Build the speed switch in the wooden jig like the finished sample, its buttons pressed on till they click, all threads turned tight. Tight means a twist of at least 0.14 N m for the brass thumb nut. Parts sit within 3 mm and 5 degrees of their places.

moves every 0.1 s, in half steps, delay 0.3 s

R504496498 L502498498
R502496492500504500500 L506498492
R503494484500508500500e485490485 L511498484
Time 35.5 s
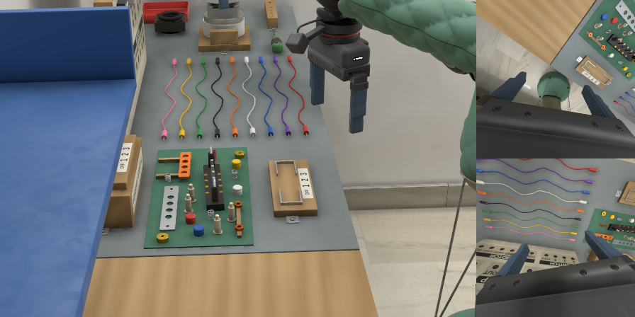C528 R478632683500600500542500409110e548612783 L533638539500600500458500591110e624603454

R504498464500518500500e473492477 L520498465
R505506442500530500493e460492464 L527498445
R504518418500542500500e454480454 L533498431
R504526404500550500483e455460442 L537498426
R505532396500554500500e457446434 L535496430
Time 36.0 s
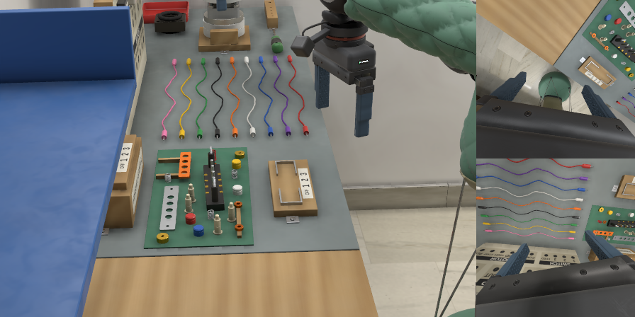C528 R478633676500600500529500404103e543611779 L536638532500600500458500591110e630605450

R507536394500558502480e457444428 L531496439
R505536396500558502500e453452424 L524496457
R505540398498558500484e443474421 L515498473
R503542398498558500500e444478417 L509498484
R503546398498558500496e450470412
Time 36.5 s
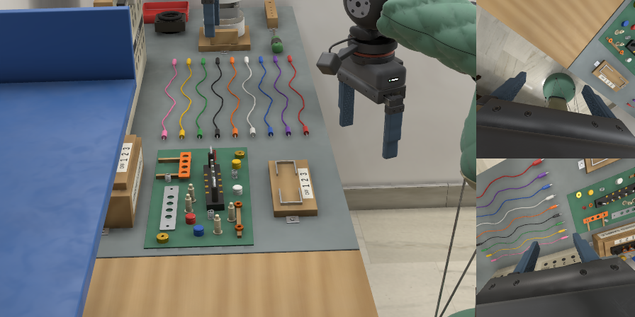C528 R479642650500600501480501402066e533599763 L543638516500600500458500591110e643610444

R505546400500556502500e456464408
R504546402500556502500e458466404
R504550404498556500500e458472402
R504554406498556500500e450498406
R502560408498558502500e444516407
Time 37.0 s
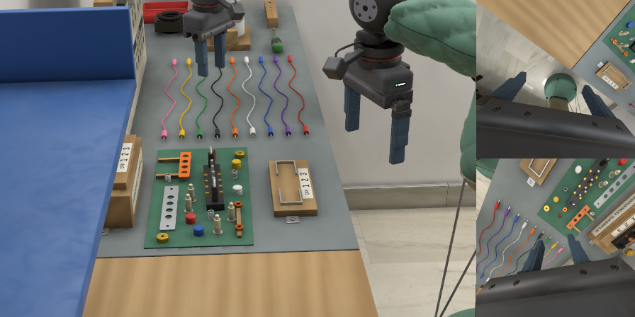C528 R479655623500600501434501425046e521591742 L544638514500600500458500591110e645611443

R502566412498558502500e452512406
R503564424498554500500e464502408
R503566436500550500500e470502415
R502560452500542502500
R503554470498530502500
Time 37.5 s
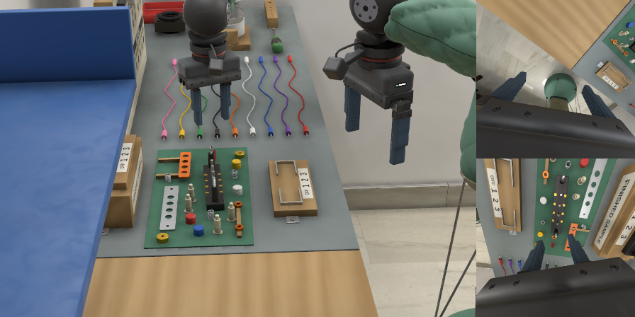C528 R480672599501600500405501468046e511590719 L544638514500600500458500591110e645611443

R503540486498518500500
R500528496e479530483
R500514500e482528491
Re488518493
hold
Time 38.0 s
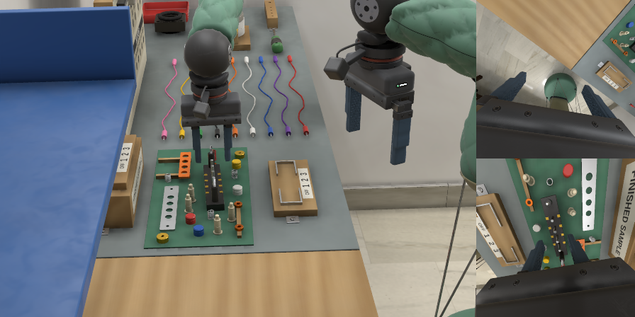C528 R480685591500600500400501491046e507592709 L544638514500600500458500591110e645611443

hold
hold
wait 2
R502496504 L502494506
hold
hold
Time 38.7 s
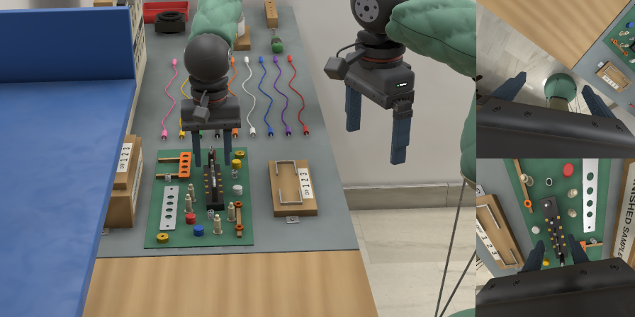C528 R480686591500600500400500491046e506594710 L544638513500600500458500591110e645611443

R502496502
hold
R502498502
R500508502
R500518502
R500536502
R500546502
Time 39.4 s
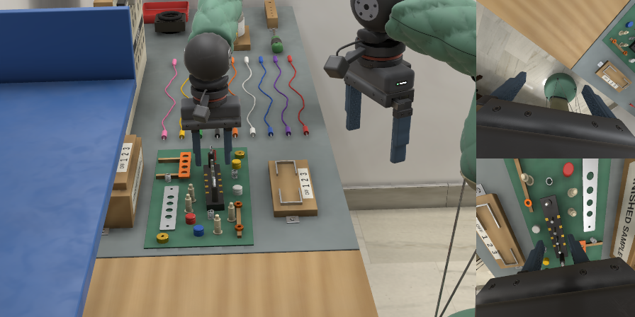C528 R480686591500600500400500491046e506594710 L545637514500600500458500591110e645611444

R500546502
R502536502
R502524502
R502514502e486526491
Re488524493
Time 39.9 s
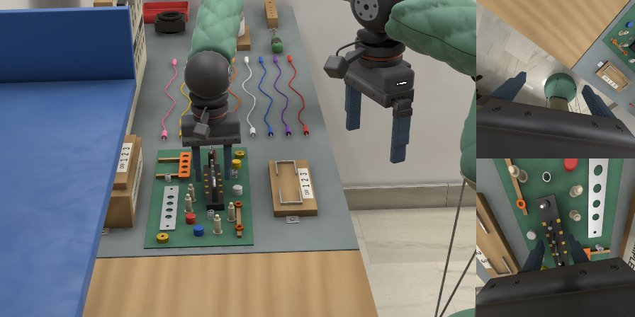C528 R480697591501600500400501491046e503599708 L544637514500600500458500591110e645611444

hold
R500496502
R500496502500502500480
hold
hold
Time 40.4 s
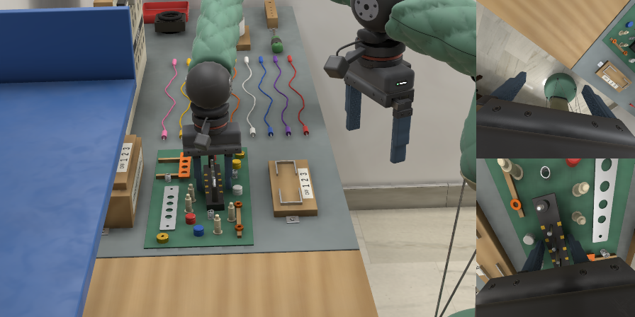C528 R480700591500600500400500491046e502601709 L544637514500600500458500591110e645611444

R502498502
hold
hold
hold
hold
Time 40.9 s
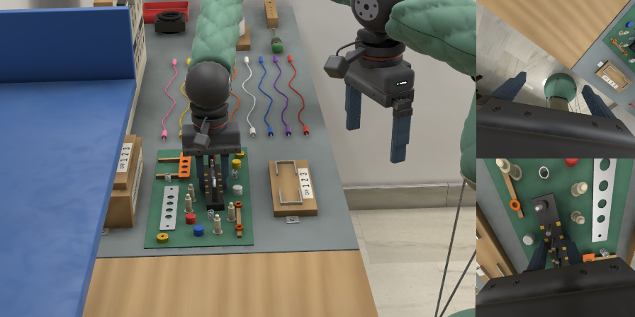C528 R480699591501600500400501492034e502601709 L545637514500600500458500591110e645611444

R502488502
R506476502
R528466501
R558464501500502502500
R588470502500504500500e510476496
R604476503500506500500e510474494
R604484503e508478490
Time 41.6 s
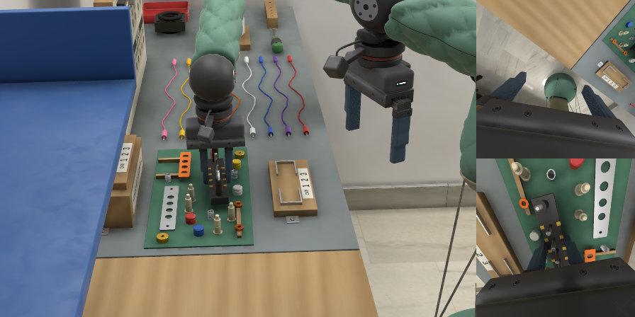C528 R485694591500600500400500493034e504598710 L544637514500600500458500591110e645611444

R598492500500504500500e507482486
R580498500500504498500e501490484
R562498501500504498500e499494484
R542500502e497498486
R524504503e495504488
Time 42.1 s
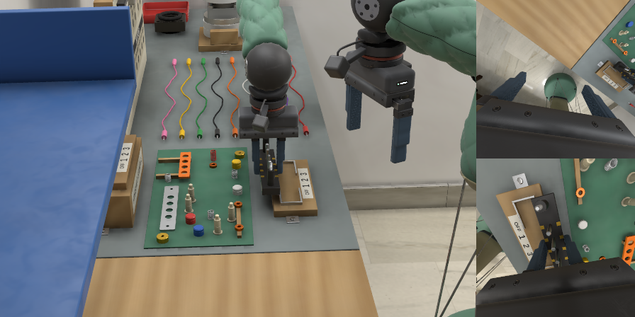C528 R510691591500600500400500497034e507591709 L545637514500600500458500591110e645611444

R512502503
hold
hold
hold
R500502502
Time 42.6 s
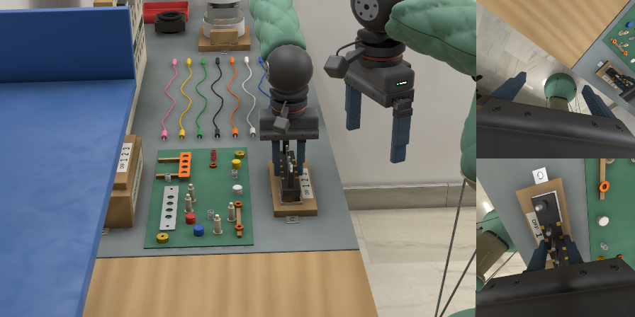C528 R517692591500600500400500498034e508590708 L544637514500600500458500591110e645611444

R500506502
R500510502
R500510504
R502510504
R502508502
hold
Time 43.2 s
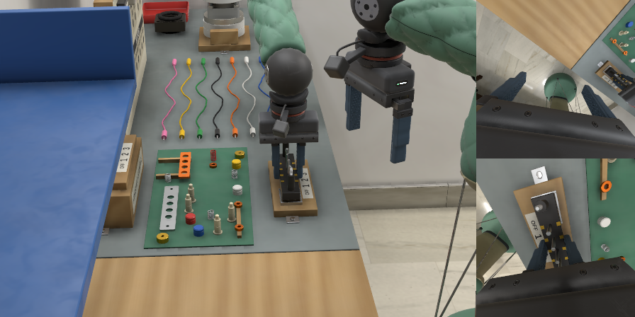C528 R516695591500600500400500498034e507591708 L545637514500600500458500591110e645611444

R500500502
hold
hold
R502498502500500500510
R502498502500500500506
hold
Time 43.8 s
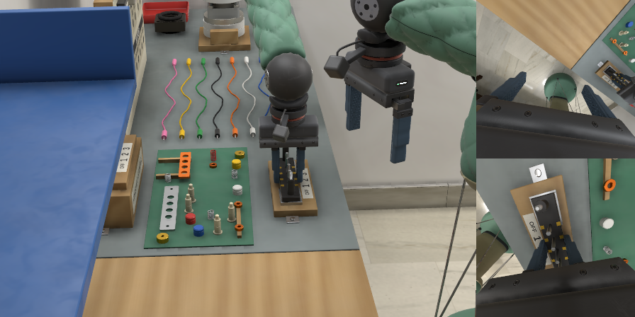C528 R516696591500600500400500498034e506592707 L545637514500600500458500591110e645611444

hold
R500496502
R500488502
R502476502
R502456502
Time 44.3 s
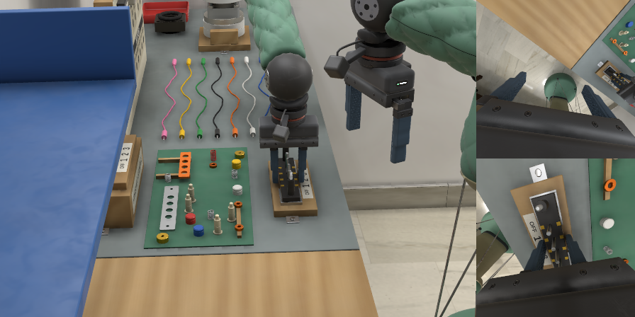C528 R516696591500600500400500498040e506592707 L545637514500600500458500591110e645611444

R498440500500500500497e512482507
R479438487e508484492
R457452470e497494474
R436482453500500500490e482510453
R424508445e473522439
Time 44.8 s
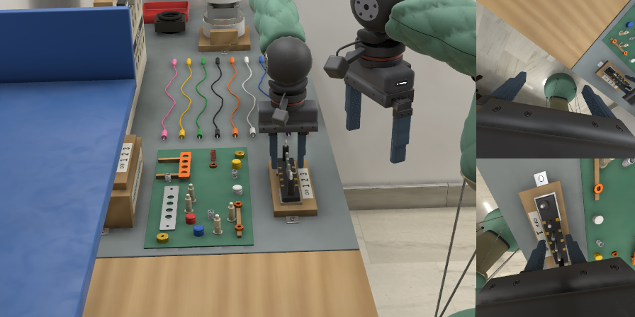C528 R515685590500600500400500498036e509588709 L545637514500600500458500591110e645611444

R428526447e471530437
R438528455e475532443
R451530466498498502500e476532451
R467528476
R482522489
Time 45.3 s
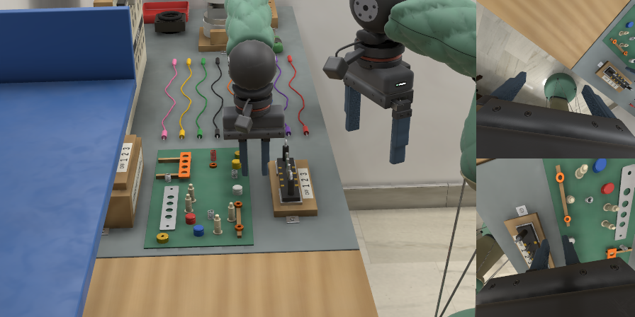C528 R497687576501600501400501498026e504591696 L544638514500600500458500591110e645611444

R494516496
R500508500
hold
hold
R500504502
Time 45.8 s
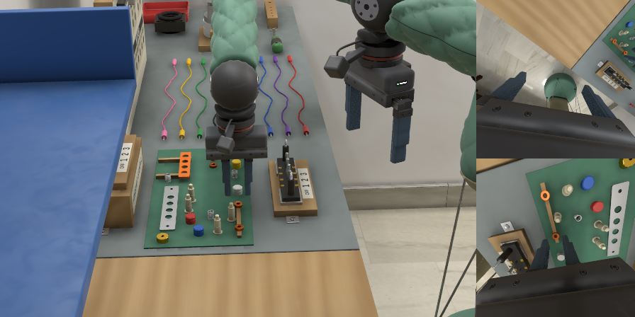C528 R492693573500600500400500497026e502595692 L545637514500600500458500591110e645610444

R500512502
R502520502
R502522502
R502520502
R500514502
hold
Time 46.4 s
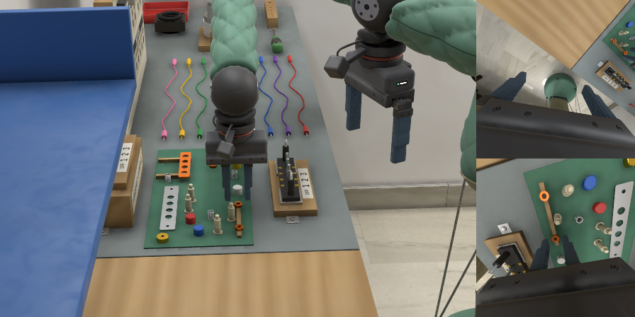C528 R492696573500600500400500497026e501597691 L545637514500600500458500591110e645610444

hold
R502496502500500500483
hold
hold
hold
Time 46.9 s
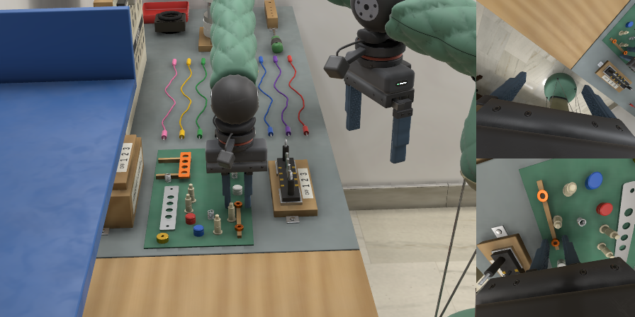C528 R492699573500600500400500497026e500598691 L545637514500600500458500591110e645610444

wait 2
R502488504
R508476510
R521464525e509486516
R538458544e514480535
R555454563e519478557
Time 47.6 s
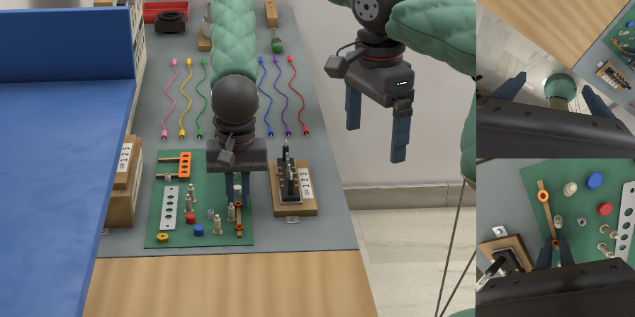C528 R492698573500600500400500497015e501597692 L544637514500600500458500591110e645610444

R565454575e523482567
R567458577e523486569
R561464571e521490563
R553474562e518494553
R544484550e514500541
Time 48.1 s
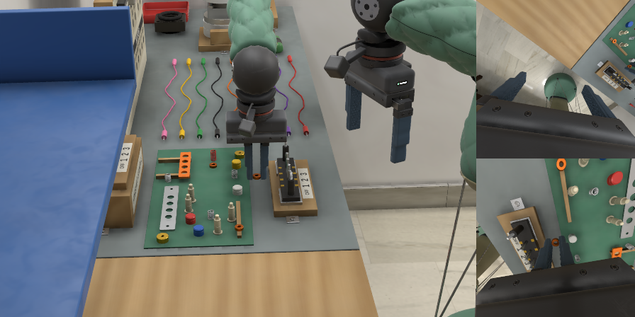C528 R504687587500600500400499497015e508590709 L545637514500600500458500591110e645611444

R531492533
R517500521
R508508510
R504512504
R502510500
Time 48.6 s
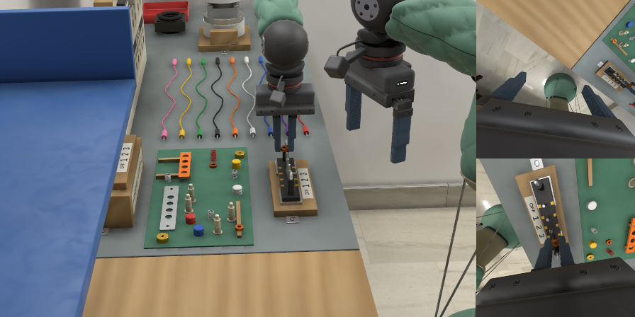C528 R516683599500600500400500497015e512588720 L545637514500600500458500591110e645611444

R502508500
R502504502
hold
hold
hold
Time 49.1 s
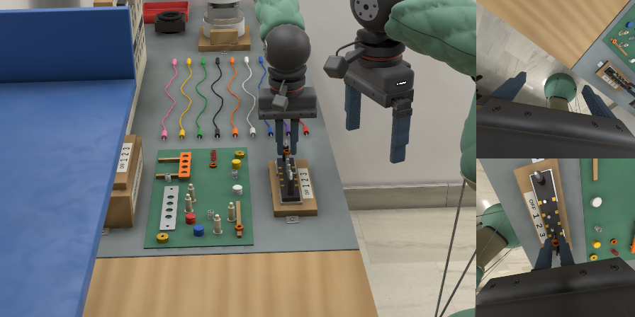C528 R516686600500600500400500497015e511590719 L544637514500600500458500591110e645611444

R502504502
R502514502
R500526502
R500530502
R502524502e489510483
R502514502500500500510
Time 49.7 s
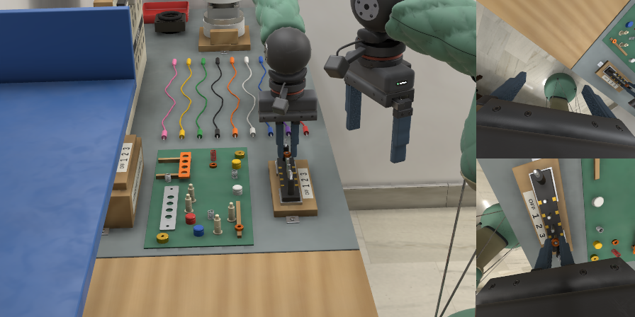C528 R516688600500600500400500497015e510591719 L545637514500600500458500591110e645611444

R502506502500500500506
hold
hold
hold
hold
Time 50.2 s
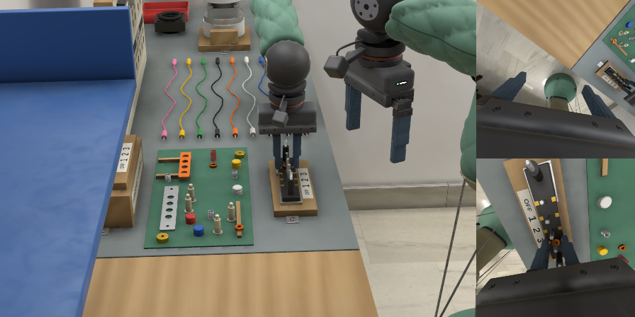C528 R516693600500600500400500497025e509592718 L545637514500600500458500591110e645611444

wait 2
R502488500
R502476500
R500456502
R496442504
R479442511e511490517
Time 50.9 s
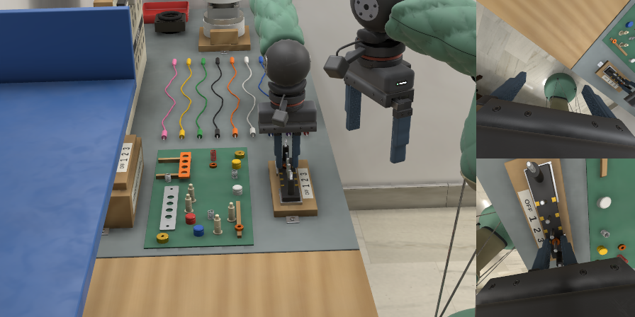C528 R516691600500600500400500497021e510591718 L544637514500600500458500591110e645611444

R457458522500500500503e509500524
R431486531e501520530
R416516538500500500505e491538528
R410534540e485544523
R410536540e479560525
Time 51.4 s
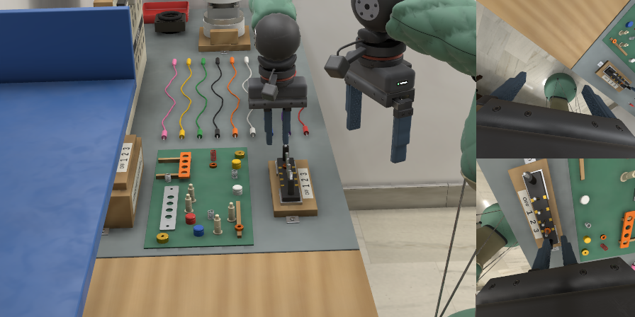C528 R508680603500600500400500497024e513590725 L545637514500600500458500591110e645611444

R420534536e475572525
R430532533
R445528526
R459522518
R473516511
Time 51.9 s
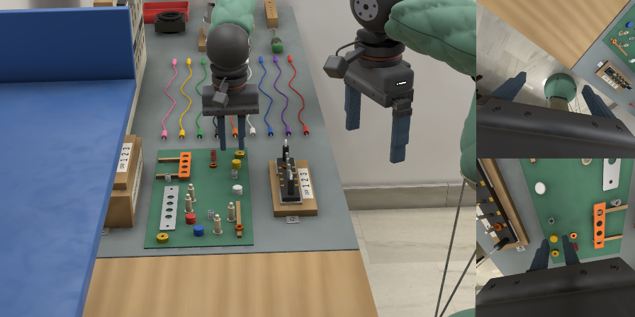C528 R485690613501600500400501497026e510604734 L544637514500600500458500591110e645611444

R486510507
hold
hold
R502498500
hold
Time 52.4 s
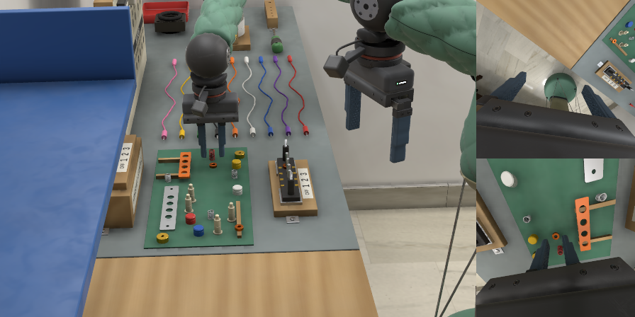C528 R478695616500600500400500497026e509608735 L544637514500600500458500591110e645611444

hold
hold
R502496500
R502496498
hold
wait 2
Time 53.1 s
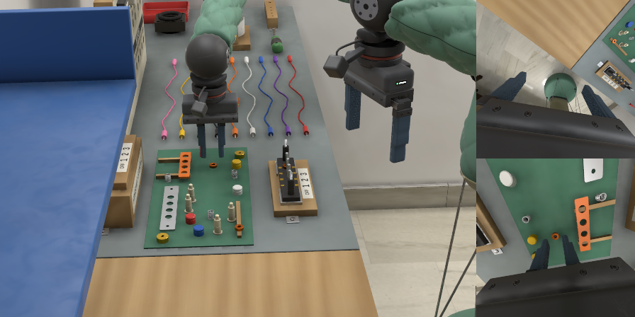C528 R478695616500600500400500497026e509608735 L544637514500600500458500591110e645611444

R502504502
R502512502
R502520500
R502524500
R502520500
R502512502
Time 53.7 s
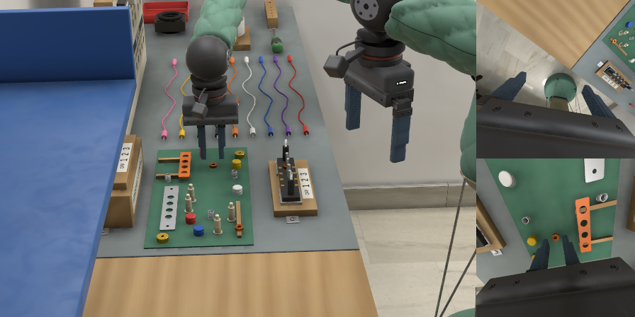C528 R478696616500600500400500497026e508609734 L544637514500600500458500591110e645611444

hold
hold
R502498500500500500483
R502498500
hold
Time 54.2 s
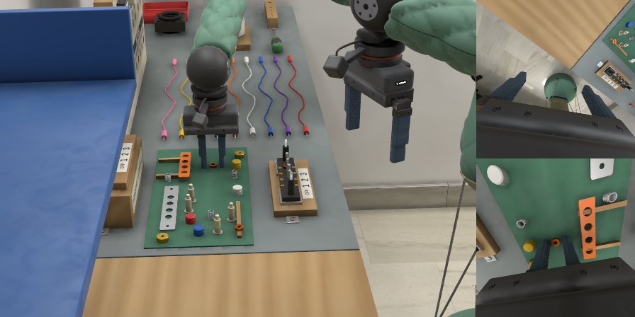C528 R478701616500600500400500497026e507611734 L544637514500600500458500591110e645611444

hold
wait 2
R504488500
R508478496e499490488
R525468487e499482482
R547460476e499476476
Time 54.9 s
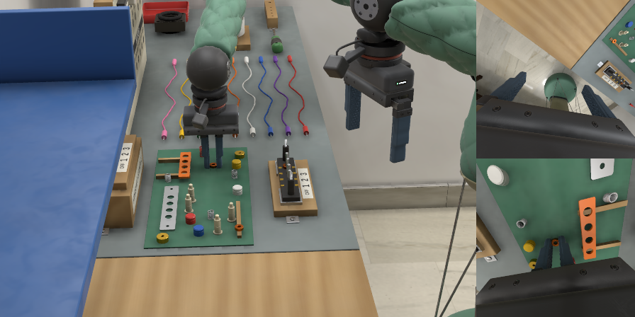C528 R479701616500600500400500497014e507610734 L544637514500600500458500591110e645611444

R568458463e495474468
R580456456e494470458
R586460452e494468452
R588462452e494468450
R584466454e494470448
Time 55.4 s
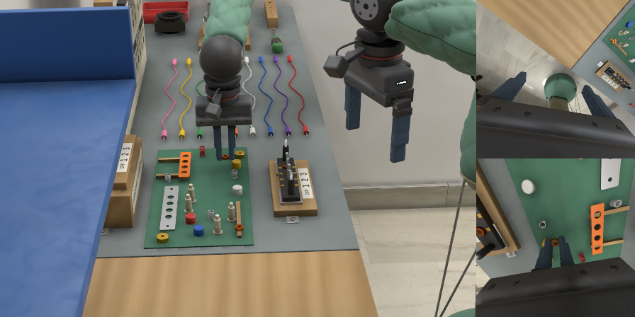C528 R490692609500600500400500497014e508603729 L544637514500600500458500591110e645610444

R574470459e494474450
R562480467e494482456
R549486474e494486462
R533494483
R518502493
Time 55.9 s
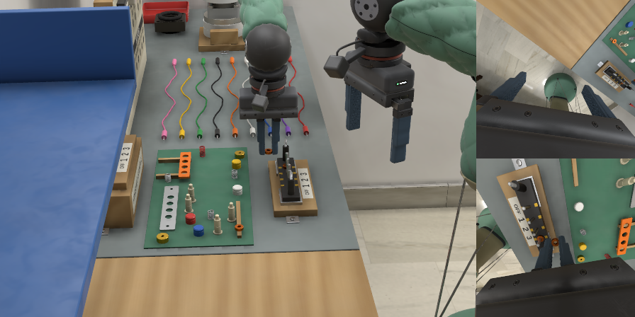C528 R511684597500600500400500497014e509594718 L545637514500600500458500591110e645611444

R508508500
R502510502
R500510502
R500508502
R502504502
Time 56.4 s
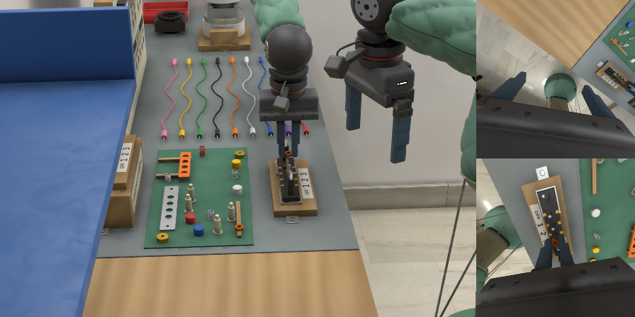C528 R517684594500600500400500497014e508593715 L544637514500600500458500591110e645611444

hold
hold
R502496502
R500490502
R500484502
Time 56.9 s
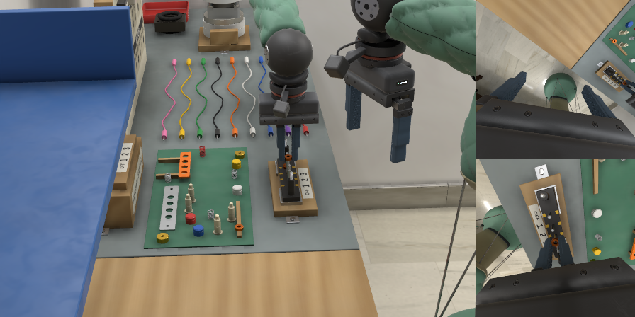C528 R517685594500600500400500497014e507593714 L545637514500600500458500591110e645611444

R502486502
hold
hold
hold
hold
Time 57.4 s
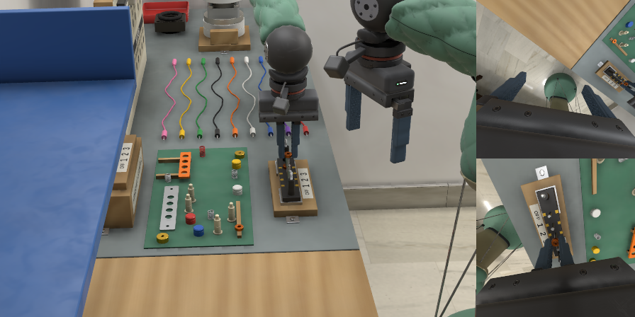C528 R517684594500600500400500497014e508593715 L545637514500600500458500591110e645611444

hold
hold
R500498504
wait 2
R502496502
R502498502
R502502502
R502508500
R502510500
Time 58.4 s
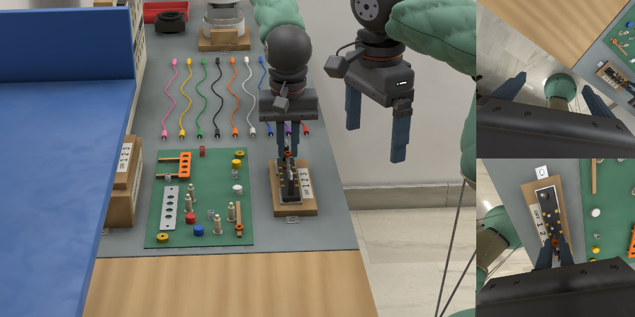C528 R516683594500600500400500497014e508593715 L544637514500600500458500591110e645611444

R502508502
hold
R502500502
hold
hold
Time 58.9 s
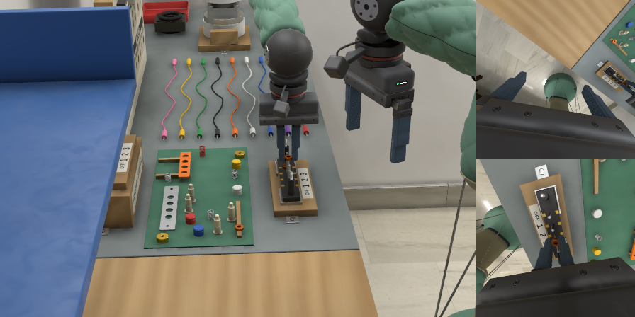C528 R517686594500600500400500497014e507594715 L544637514500600500458500591110e645611444

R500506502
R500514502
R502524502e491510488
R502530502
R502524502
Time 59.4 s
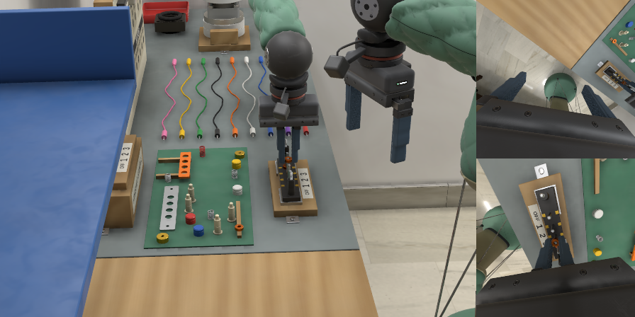C528 R517688594500600500400500497014e507595714 L545637514500600500458500591110e645611444

R502514502500500502510
R502506502500500500507
hold
hold
hold
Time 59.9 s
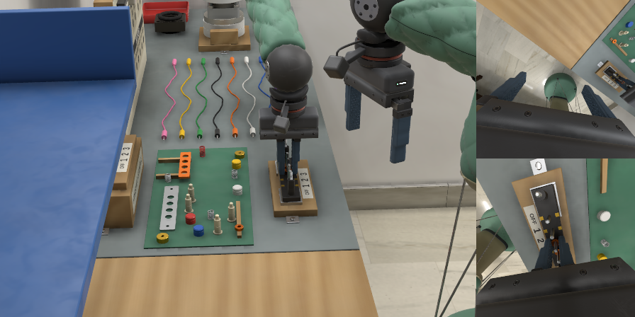C528 R517693594500600500400500497024e505596712 L545637514500600500458500591110e645611444

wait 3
R500488502
R500474502
R502454502
R498440496e510480500
R479452467e499482468
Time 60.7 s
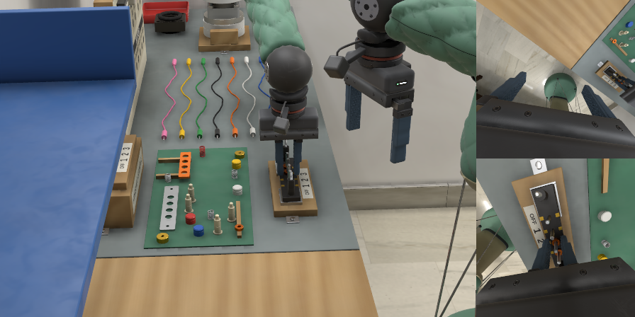C528 R516692594501600500400501497021e506596713 L544637514500600500458500591110e645611444

R461476434500500502503e483498431
R450496412e474508407
R448508408500500500504e474514401
R448514410e476518403
R450518412e476524403
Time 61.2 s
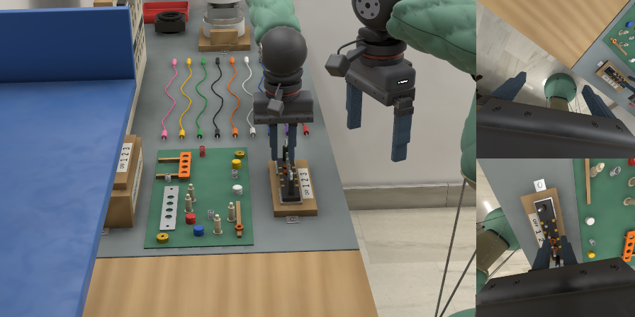C528 R511683584500600500400500497021e505592703 L545637514500600500458500591110e645611444

R455518422e480528413
R459520432e482532421
R466522446e485530435
R476522459e488526445
R487518477
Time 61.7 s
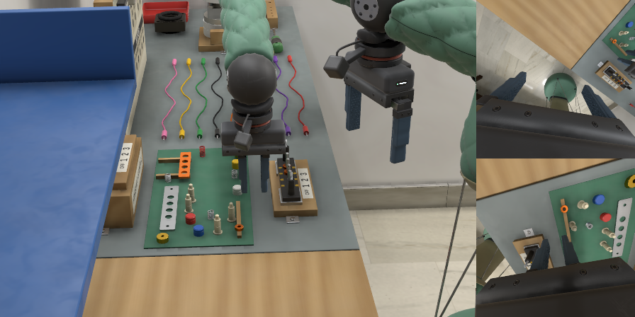C528 R498687561501600501400501497025e501597681 L545637514500600500458500591110e645611444

R494512490
R498504498
hold
hold
hold
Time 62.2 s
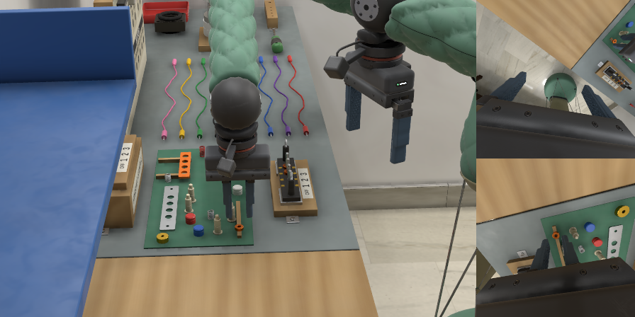C528 R493693553500600501400500497025e499600674 L545637514500600500458500591110e645610444

R500506502
R500514502
R502520502
R502522502
R502520502
R502512502
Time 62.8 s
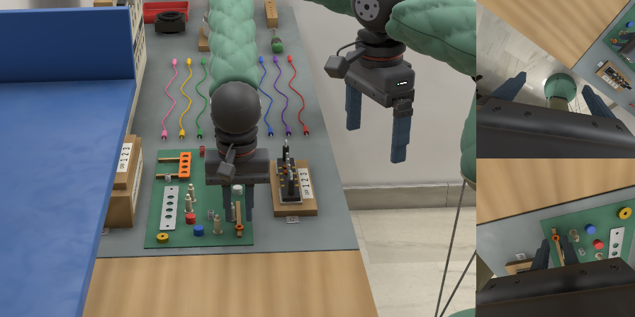C528 R493695553500600500400500497025e499601673 L545637514500600500458500591110e645610444

hold
hold
R500496504498500500484
hold
hold
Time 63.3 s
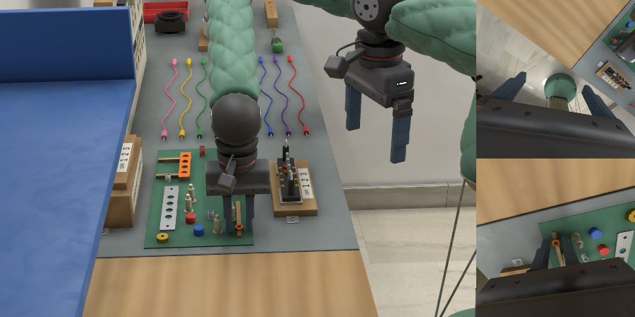C528 R493699553500600500400500497025e498603673 L545637514500600500458500591110e645610444

R502498502
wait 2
R502488502500500500504
R504478508
R515468525
R530464543e509478532
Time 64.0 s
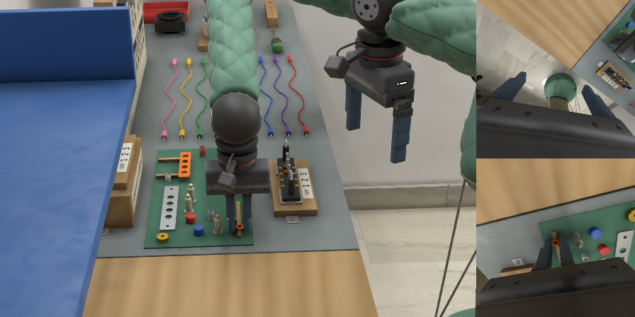C528 R493699553500600500400500497015e498603673 L545637514500600500458500591110e645611444

R543462562e510476548 L502496504
R553460576e511478563
R556462585
R556464585
R553470578
